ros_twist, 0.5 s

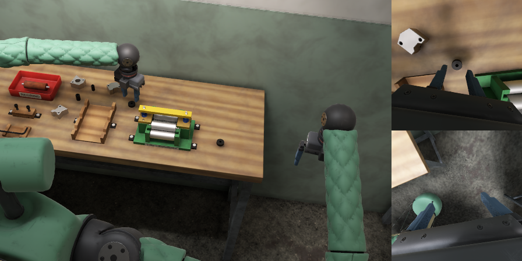R 510 -714 235, 0 0 -100, 0 -100 0, 110. L 784 -1 59, 0 0 -100, -23 -97 0, 46. Base. Camera -305 -482 1228, 64 12 -76, 25 -97 6

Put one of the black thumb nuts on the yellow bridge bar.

right_twist: {linear: {x: 0.000, y: 0.000, z: 0.000}, angular: {x: 0.00, y: 0.00, z: 0.00}}
right_gripper: {position: 0.110}
left_twist: {linear: {x: 0.001, y: 0.000, z: -0.023}, angular: {x: 0.00, y: 0.00, z: 0.00}}
left_gripper: {position: 0.046}
cmd_vel: {linear: {x: 0.000, y: 0.000}, angular: {z: 0.000}}
